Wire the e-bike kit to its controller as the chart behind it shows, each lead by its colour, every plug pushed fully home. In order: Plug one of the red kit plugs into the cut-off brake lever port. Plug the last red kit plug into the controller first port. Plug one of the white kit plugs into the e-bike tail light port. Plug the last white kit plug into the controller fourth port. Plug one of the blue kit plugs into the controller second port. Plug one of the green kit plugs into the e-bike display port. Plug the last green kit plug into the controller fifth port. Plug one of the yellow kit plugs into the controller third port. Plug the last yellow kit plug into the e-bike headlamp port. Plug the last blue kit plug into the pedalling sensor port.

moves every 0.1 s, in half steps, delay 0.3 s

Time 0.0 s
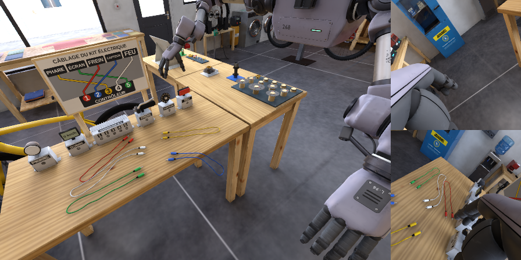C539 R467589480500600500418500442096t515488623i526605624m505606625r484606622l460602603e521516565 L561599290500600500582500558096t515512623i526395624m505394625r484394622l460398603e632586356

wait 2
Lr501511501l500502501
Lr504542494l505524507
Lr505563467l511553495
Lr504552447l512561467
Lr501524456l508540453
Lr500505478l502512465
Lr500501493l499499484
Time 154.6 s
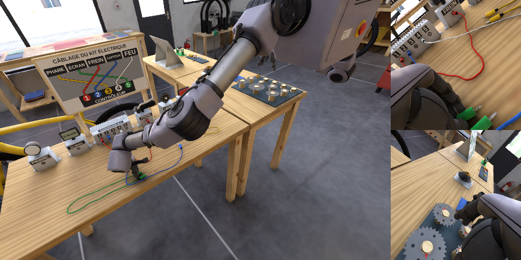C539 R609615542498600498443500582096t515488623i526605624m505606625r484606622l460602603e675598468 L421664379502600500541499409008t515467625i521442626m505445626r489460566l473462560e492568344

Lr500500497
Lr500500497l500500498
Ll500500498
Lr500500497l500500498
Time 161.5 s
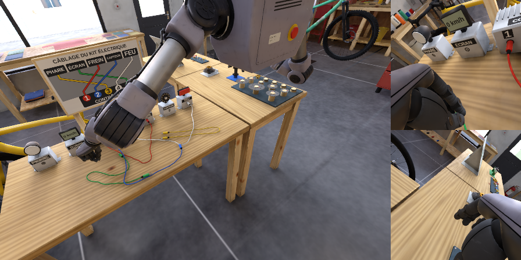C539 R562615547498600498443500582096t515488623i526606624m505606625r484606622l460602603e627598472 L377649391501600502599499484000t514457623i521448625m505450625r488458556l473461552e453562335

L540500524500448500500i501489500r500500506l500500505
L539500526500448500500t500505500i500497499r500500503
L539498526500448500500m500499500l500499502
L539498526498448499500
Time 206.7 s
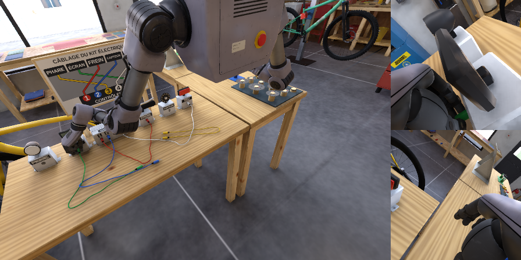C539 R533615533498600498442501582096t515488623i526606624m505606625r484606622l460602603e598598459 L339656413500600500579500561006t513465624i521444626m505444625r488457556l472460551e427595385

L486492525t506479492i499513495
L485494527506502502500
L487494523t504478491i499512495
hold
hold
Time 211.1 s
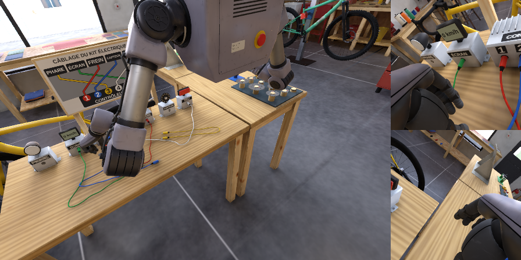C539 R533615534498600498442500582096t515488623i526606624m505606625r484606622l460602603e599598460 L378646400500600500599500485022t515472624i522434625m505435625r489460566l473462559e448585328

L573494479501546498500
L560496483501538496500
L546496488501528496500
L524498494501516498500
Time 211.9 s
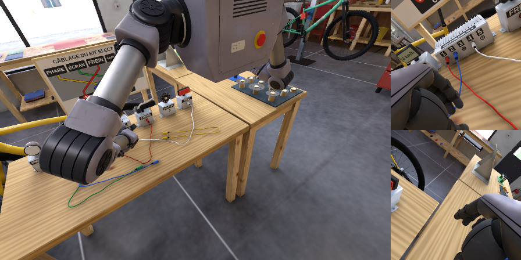C539 R533615534498600498442500582096t515488623i526606624m505606625r484606622l460602603e598598459 L405643393502600500575499433022t515472624i522434625m505435625r489460566l473462559e444557307

hold
B496501496
B486504486
B471508472
B458512460
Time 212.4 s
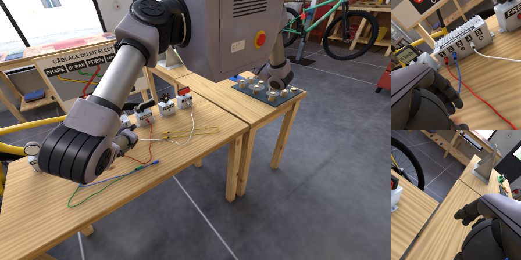C539 R533615534498600498442500582096t515488623i526606624m505606625r484606622l460602603e598598459 L405644393502600501574499433022t515472624i522434625m505435625r489460566l473462559e444557307

B449515451
B446516448
B449515450
B454514455
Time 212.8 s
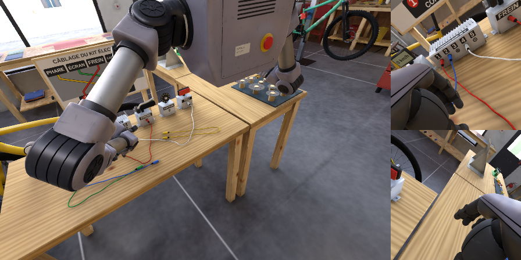C539 R546615522498600498449500586096t515488623i526606624m505606625r484606622l460602603e606598443 L408644391502600500569499428022t515472624i522434625m505435625r489460566l473462559e440557303

L500500500 B465510466
B479506480
hold
hold
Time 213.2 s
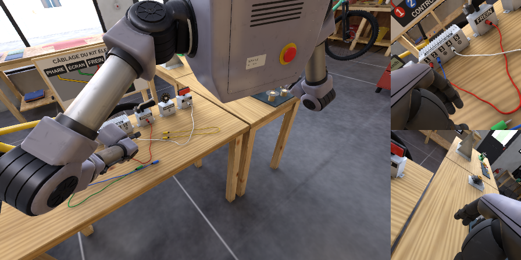C539 R571615494498600499462500593096t515488623i526606624m505606625r484606622l460602603e618598407 L414644386502600500557498418022t515472624i522435625m505435625r489460566l473462559e433557294

hold
hold
hold
hold
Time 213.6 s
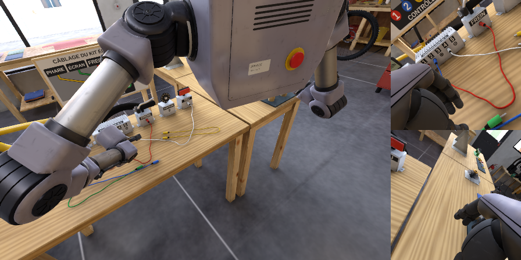C539 R575615488498600499466500594096t515488623i526606624m505606625r484606622l460602603e620598398 L415644385502600500554499416022t515472624i522434625m505435625r489460566l473462559e431557292

L509524505500498500500
L517552511500496500500
L528568515502496501500
L524570516502496501500
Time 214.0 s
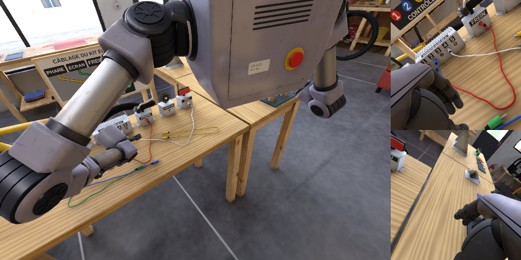C539 R575615488498600499466500594096t515488623i526606624m505606625r484606622l460602603e620598399 L415644385502600500554499416022t515472624i522434625m505435625r489460566l473462559e431557292

L513558509
L505544504
L495524507
L489508511
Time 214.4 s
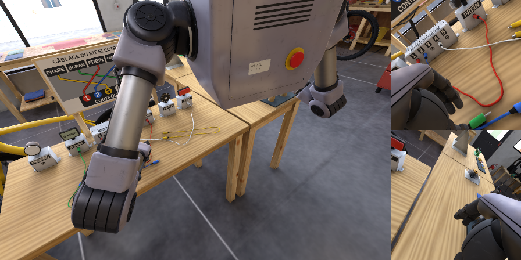C539 R576615488498600499466500594096t515488623i526606624m505606625r484606622l460602603e619598399 L420657388502600501557499418022t515472624i522434625m505435625r489460566l473462559e456579295

L488500515
L488502515
L494504510
L499506502
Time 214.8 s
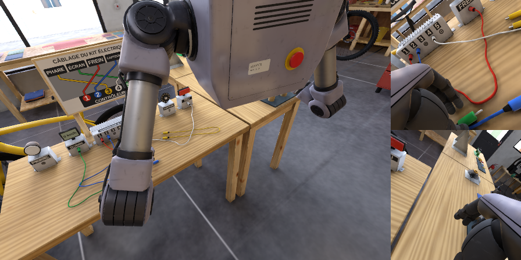C539 R575615488498600499466500594096t515488623i526606624m505606625r484606622l460602603e619598399 L420663390502600501557500418022t515472624i522434625m505435625r489460566l473462559e461584299

L505506493
L509502487
L511500483
L511500483
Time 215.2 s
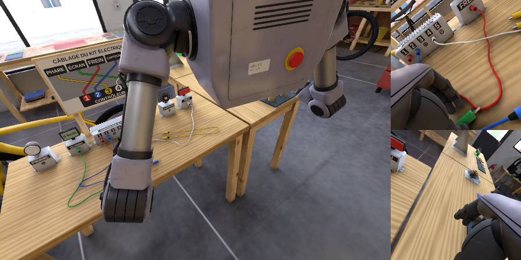C539 R575615488498600499466500594096t515488623i526606624m505606625r484606622l460602603e620598399 L418664391502600501557499418022t515472624i522434625m505435625r489460566l473462559e460586301

hold
L503500497
L501504498
L499506497
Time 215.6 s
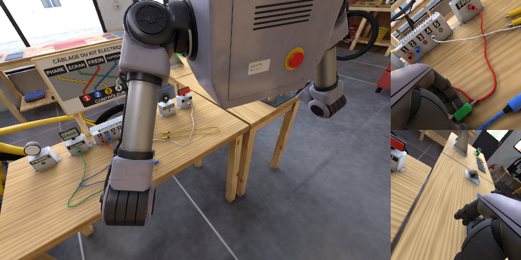C539 R575615488498600499466500594096t515488623i526606624m505606625r484606622l460602603e620598399 L420664388502600501557499418022t515472624i522434625m505435625r489460566l473462559e462584299

hold
hold
L501504498t500499500i500501500m500501500
Lt500496500i500504500m500505500
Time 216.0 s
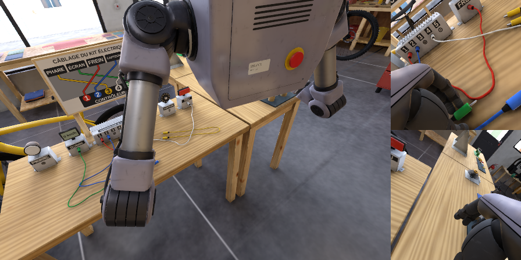C539 R575615488498600499466500594096t515488623i526606624m505606625r484606622l460602603e620598399 L421665388502600501557500418022t515472624i522434625m505435625r489460566l473462559e462584298

hold
Lt500496500i500504500m500504500
Lt500496500i500505500m500504500
Lt500496500m500504500
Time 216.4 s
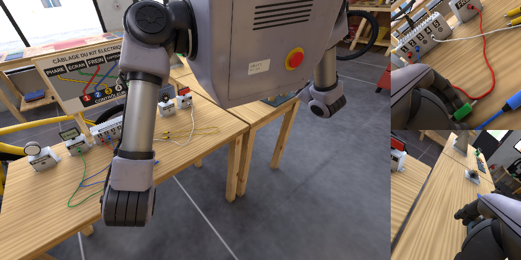C539 R575615488498600499466500594096t515488623i526606624m505606625r484606622l460602603e620598399 L421665388502600501557499418020t515471624i522436625m505436625r489460566l473462559e462584298

Lt500495500i500505500m500504500
Lt500494500i500505500m500505500
Lt500493500i500505500m500505500
Lt500498499i500501500m500502500
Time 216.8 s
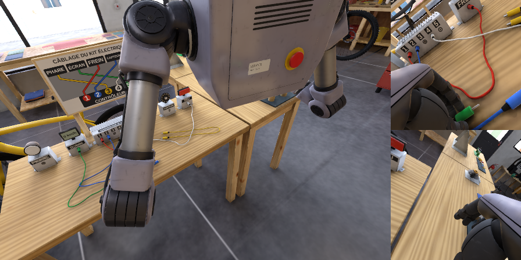C539 R575615488498600499466500594096t515488623i526606624m505606625r484606622l460602603e620598399 L421665388502600501557499418012t515469625i522441625m505442625r489460566l473462559e462584298

Lt500491498i500504499m500503499
Lt501485496i499507498m500505498r500500498l500500498
Lt501482495i499509497m500507497r500500497
Ll500500497
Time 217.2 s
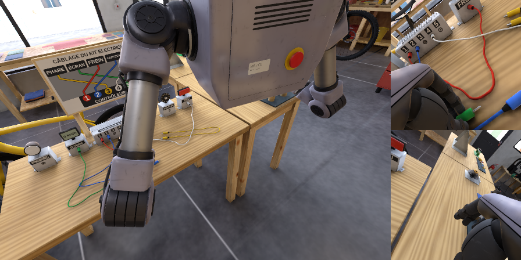C539 R575615488498600499466500594096t515488623i526606624m505606625r484606622l460602603e620598399 L421664388502600501557499418008t515468626i521444626m505445626r489460566l473462559e462584298

Lr500500497
Lr500500497l500500498
Ll500500498
Lr500500497l500500498
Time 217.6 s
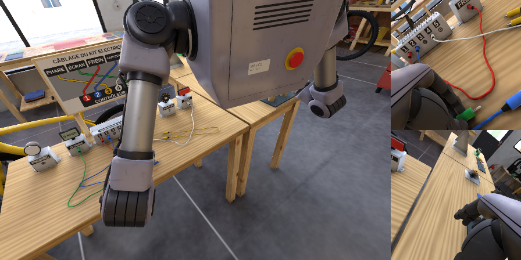C539 R575615488498600499466500594096t515488623i526606624m505606625r484606622l460602603e620598399 L421664388502600501557499418006t515467625i521445626m505446626r489460563l473462557e462584298

hold
Lr500499497l500499498
hold
hold
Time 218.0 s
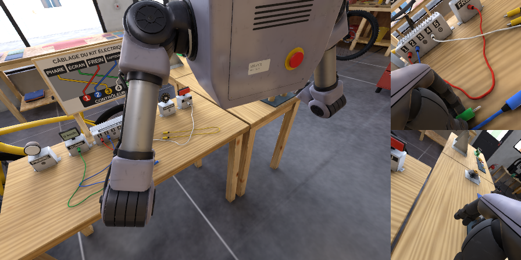C539 R575615488498600499466500594096t515488623i526606624m505606625r484606622l460602603e620598399 L421664388502600501557499418006t515467625i521445626m505446626r489460560l473462555e462584298

Lr500499499l500499498
hold
hold
L500500500r500499499l500499499
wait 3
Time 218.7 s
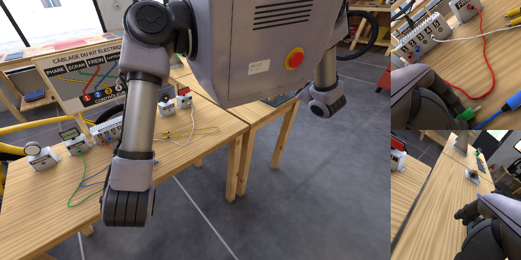C539 R575615488498600499466500594096t515488623i526606624m505606625r484606622l460602603e620598399 L421664388502600501557499418006t515467625i521445626m505446626r488458557l472461551e462584298

L500502500498500499500t502484495i499507497m500506497
L500504500494500498500t501490497i500502498m500501498r500501503l500501503
L500504500t501498498i500496499m500495499r500501506l501503506
L500504500t501502499i501494500m500493500r500502509l500501505
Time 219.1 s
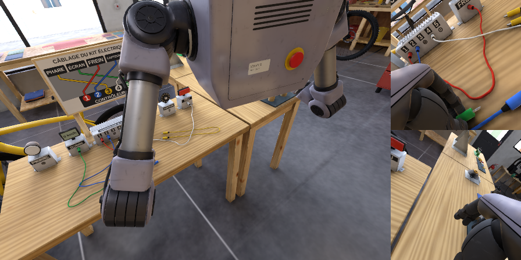C539 R575615488498600499466500594096t515488623i526606624m505606625r484606622l460602603e620598399 L421664388502600501557499418006t514467625i521445626m505446626r488457556l472460551e462584298

L498504499i501494500m500493500r500502507l500501505
Li501494501r500501505l500500504
L500504500t500501500m500495501
Lt500501500i500495501
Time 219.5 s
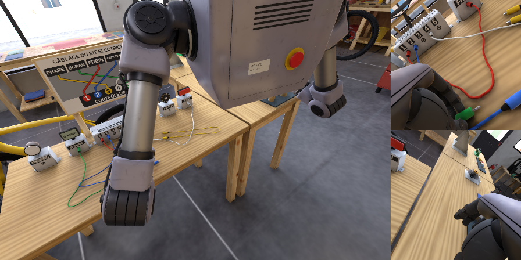C539 R575615488498600499466500594096t515488623i526606624m505606625r484606622l460602603e620598399 L421665388503600498557497418010t515467624i521442625m505442625r489459561l473462556e462584299

hold
Li500494501
Lt500499500i500497501m500499501
Lt500496500i500502501m500503501
hold
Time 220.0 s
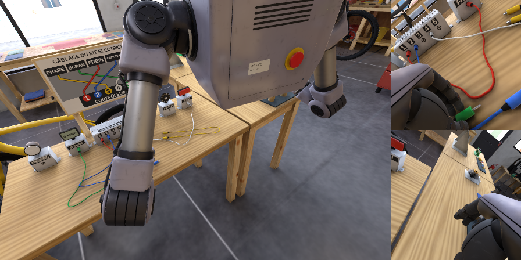C539 R575615488498600499466500594096t515488623i526606624m505606625r484606622l460602603e620598399 L421665388503600499557497418015t515468624i522439625m505438625r489460566l473462560e462584299

L500504500t500496500i500503500m500504500
Lt500501500i500499500m500505500
Li500499500m500505500
Lt500499500m500499500
Lt500494499i500502500m500500499r500500499l500500499
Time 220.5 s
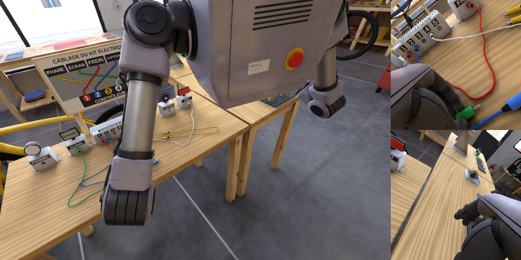C539 R575615488498600499466500594096t515488623i526606624m505606625r484606622l460602603e620598399 L420665388503600499557497418010t515466624i521441625m505441625r489460566l473462560e462584299

Lt501490497i500504499m500502498r500500497l500500497
Lt501488496i500506498m500505498
Lr500500497
Lr500500497l500500498
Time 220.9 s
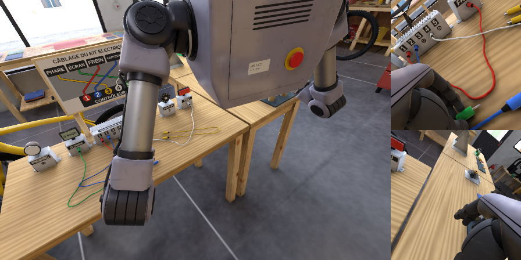C539 R575615488498600499466500594096t515488623i526606624m505606625r484606622l460602603e620598399 L420665388503600499557497418009t515466624i522441625m505443625r489460566l473462559e462584299

Lt501490497l500500498
Lr500500497l500500498
Lr500500497l500500498
L501506496
